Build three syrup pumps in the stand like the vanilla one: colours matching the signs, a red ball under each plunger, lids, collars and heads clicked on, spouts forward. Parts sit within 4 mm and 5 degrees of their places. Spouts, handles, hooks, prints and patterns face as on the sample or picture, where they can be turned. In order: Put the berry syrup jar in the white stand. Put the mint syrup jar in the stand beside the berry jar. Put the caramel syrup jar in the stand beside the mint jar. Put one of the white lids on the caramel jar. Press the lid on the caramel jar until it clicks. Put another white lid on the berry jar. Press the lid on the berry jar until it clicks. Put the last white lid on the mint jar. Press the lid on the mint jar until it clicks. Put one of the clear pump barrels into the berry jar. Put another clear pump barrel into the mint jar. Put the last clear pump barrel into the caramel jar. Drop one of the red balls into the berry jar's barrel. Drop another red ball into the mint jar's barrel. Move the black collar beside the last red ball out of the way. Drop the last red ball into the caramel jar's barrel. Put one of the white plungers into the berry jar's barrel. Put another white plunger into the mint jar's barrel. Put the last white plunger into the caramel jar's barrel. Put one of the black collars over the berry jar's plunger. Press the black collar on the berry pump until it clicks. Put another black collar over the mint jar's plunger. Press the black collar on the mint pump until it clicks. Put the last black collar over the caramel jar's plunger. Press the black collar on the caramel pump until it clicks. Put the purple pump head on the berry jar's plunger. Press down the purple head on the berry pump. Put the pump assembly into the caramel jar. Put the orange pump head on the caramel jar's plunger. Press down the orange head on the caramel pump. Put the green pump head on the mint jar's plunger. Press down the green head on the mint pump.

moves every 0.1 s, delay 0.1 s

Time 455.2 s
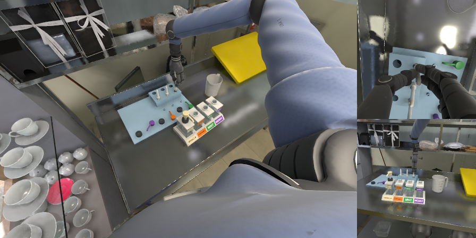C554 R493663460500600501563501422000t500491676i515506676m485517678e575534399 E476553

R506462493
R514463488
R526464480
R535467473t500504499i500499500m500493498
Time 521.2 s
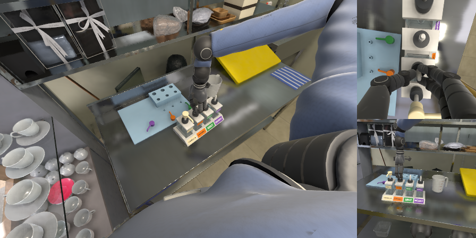C554 R523656388500600500562500422000t500490672i515511676m485510675e622528381 E476553

R500502498t500505498i500495498m500498499
R500504498t500508497i500494498m500495498
R499506498t500505499i500496499m500496499
R499508498t500502500i500499500m500499500
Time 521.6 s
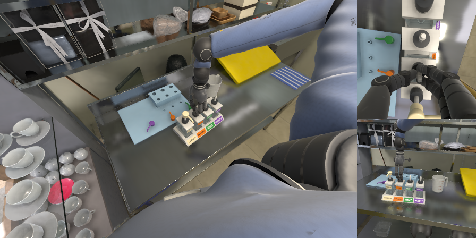C554 R523657388500600500562500422000t500491672i515509675m485510675e622529381 E476553

R500511498t500500501m500499501e499505501
R500515498t500498501i500501501m500501501
R501516499t500497502i500502502m500502502
R501517499
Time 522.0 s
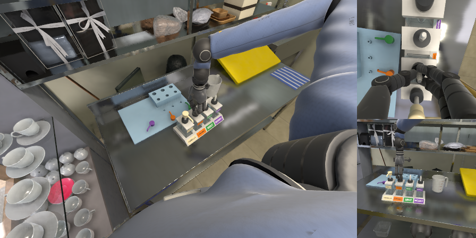C554 R523658389500600500562500422000t500490672i515509674m485509674e621529383 E476553

Rt500500501i500501502m500501502
Rt500501501i500500501m500500501
Rt500502501i500498501m500498501
hold
R501515498
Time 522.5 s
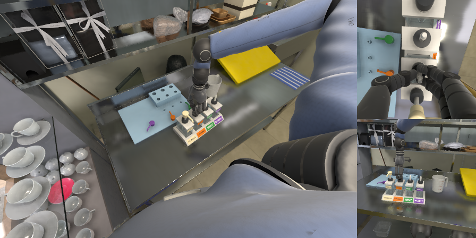C554 R523658389500600500562500422000t500491672i515509674m485510674e622529383 E476553

R501510498t500493503i500506503m500506503
R501501498t500479505i500520504m500519504
R501484497t500472505i500524504m500524504
R500466497t500469504i500526503m500526503e508484492
